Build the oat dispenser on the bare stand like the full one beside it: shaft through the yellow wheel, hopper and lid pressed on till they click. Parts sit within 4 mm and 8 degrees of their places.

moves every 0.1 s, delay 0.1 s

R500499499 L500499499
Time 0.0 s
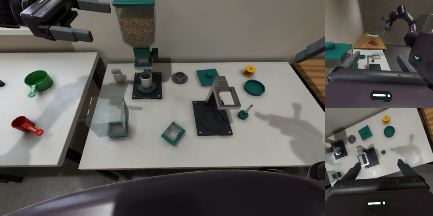C557 R587553314500590543597511478110e611512215 L465540335599507489489500401110e379562268

B499496500
L500500498 B498487500
B496475500
B493464500
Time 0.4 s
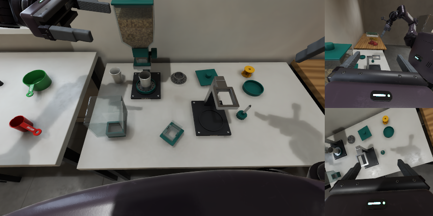C557 R587552314501590543597510478110e611511215 L465540335599506489489500401110e379562268

B491454500
B490447500
B490444500
B490444500
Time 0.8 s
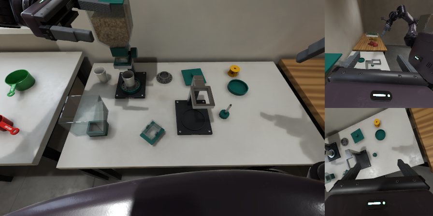C557 R587553314500590543597511478110e608512215 L465540335599507489489500401110e375562268

R498500499 B490446500
B491451500
B493459500
B494469500
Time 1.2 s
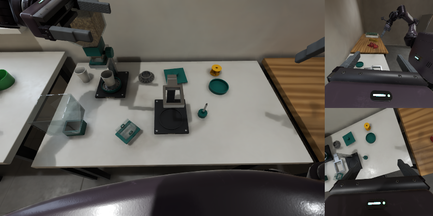C557 R586553314500590543597511478110e607512215 L465540335599507489489500401110e375562268

B496481500
B499492500
hold
hold
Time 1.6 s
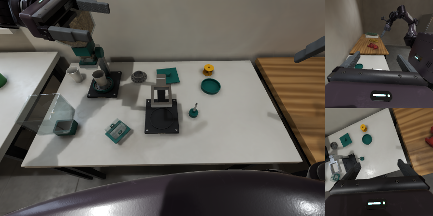C557 R586553314500590543597511478110e610511215 L464540335599507489489500401110e377562268

hold
hold
hold
hold
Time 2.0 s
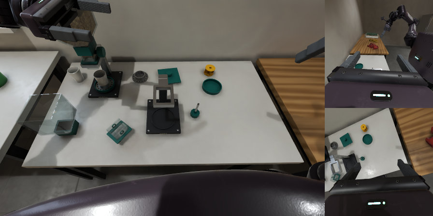C557 R587553314500590543597511478110e611512215 L465540335599507489489500401110e379562268

hold
hold
hold
R499503503
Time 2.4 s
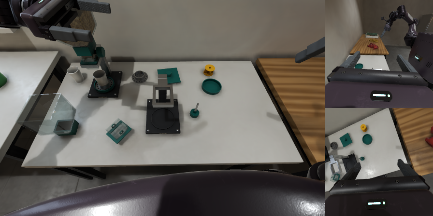C557 R587553314500590543597511478110e611512215 L465540335599507489489500401110e379562268

R498508508500499500500
R495516516502497500500
R493523523503494500500
R492531529505490501500
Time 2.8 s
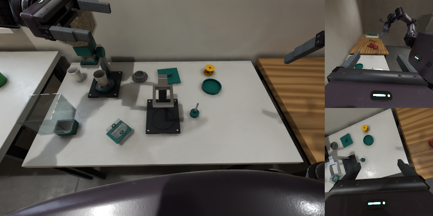C557 R585558320499589545598511481110e613512219 L465540335599507489489500401110e379562268

R492536532506488501500
R491538532508487501500
R490539531509486501500
R488540530510486501500
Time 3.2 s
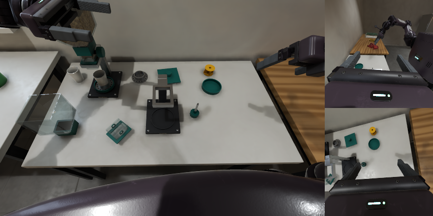C557 R581575334488585552599513501110e620518228 L465540335599507489489500401110e378562268

R488540529510487501500
R488540529511489501500
R488540529511490501500
R488541528512492500500
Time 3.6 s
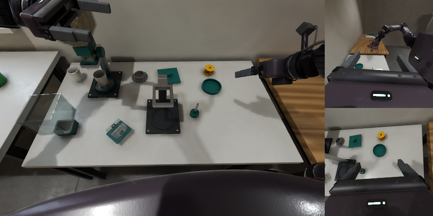C557 R575593347476576560597514521110e624525237 L465540335599507489489500401110e378562268

R488541527513493500500
R489541527513494499500
R489541527512495499500
R489542527511496499500
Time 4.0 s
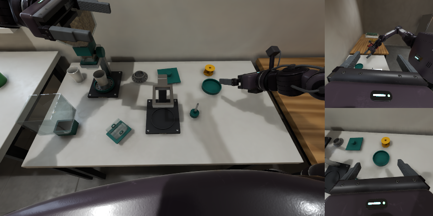C557 R570611360470565570594508533110e627535249 L465540335599507489489500401110e378562268

R490541526511496498500
R491537524509497498500
R493530520507498499500
R495520513504499499500
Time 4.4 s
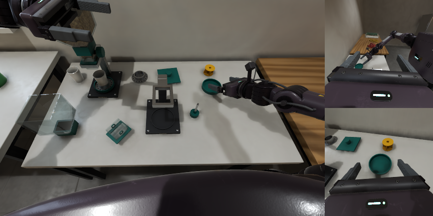C557 R566628371467555576592502539110e627552261 L465540334599507489489500401110e378562267

R497511507502500499500
R498504503
hold
hold
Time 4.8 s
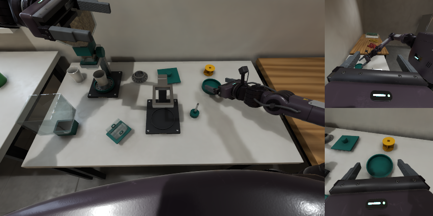C557 R564633374467553578592500539110e626559265 L465540334599507489489500401110e378562267

R500499499
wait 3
R500498498
hold
R500499499
hold
R499502501
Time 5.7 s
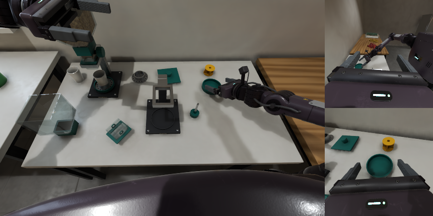C557 R565633374467553578592500539110e626559265 L465540334599507489489500401110e378562267

R498506503
R496511506
R495516510501499501500
R495517510
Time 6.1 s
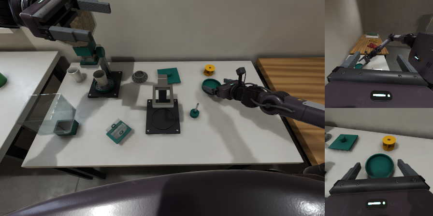C557 R564637377467553578592500539110e625562267 L465540334599507489489500401110e378562267

R496513507500500500500
R497507504
hold
hold
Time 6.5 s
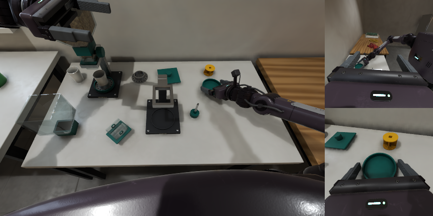C557 R562642380466553578592500540110e622568270 L465540334599507489489500401110e378562267

R500499499500500500486
hold
hold
hold
hold
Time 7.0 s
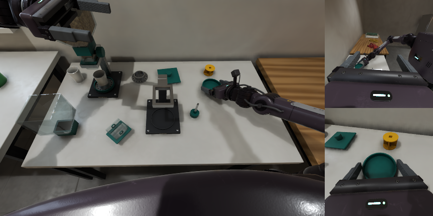C557 R562642380466553578592500540099e622568270 L465540334599507489489500401110e378562267

hold
hold
R500499499500500500497
R500499499500500500497
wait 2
R500494499
R499487499
R497477496502496499500
R494468491503492498500
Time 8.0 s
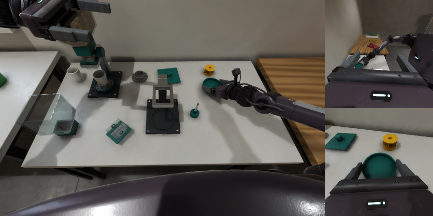C557 R562640380466553578592501540098e623567269 L465540334599507489489500401110e378562267

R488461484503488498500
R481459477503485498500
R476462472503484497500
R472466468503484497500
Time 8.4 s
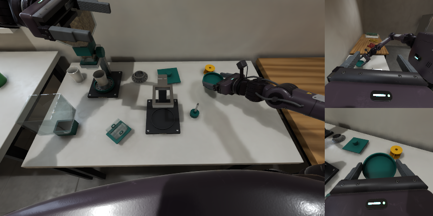C557 R557625374455551573584496555098e626556264 L465540334599507489489500401110e378562267

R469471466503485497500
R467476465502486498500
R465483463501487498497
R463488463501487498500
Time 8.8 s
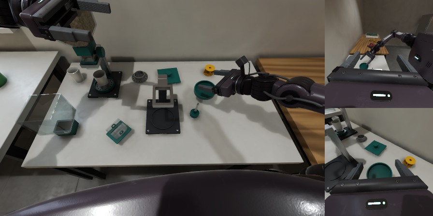C557 R544612359441551563569490572095e628548259 L465540334599507489489500401110e378562267

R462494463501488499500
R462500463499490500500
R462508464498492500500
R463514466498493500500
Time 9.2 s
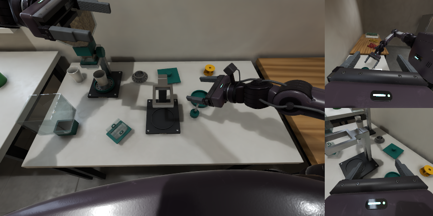C557 R528609343432551552555488583095e628547259 L465540334599507489489500401110e378562268

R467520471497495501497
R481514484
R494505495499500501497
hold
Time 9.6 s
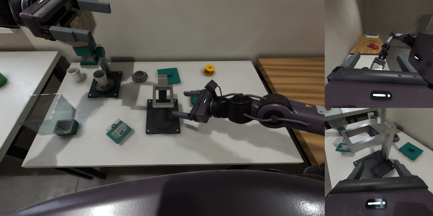C557 R514616332428553546549491587090e627555263 L465540334599507489489500401110e379562267

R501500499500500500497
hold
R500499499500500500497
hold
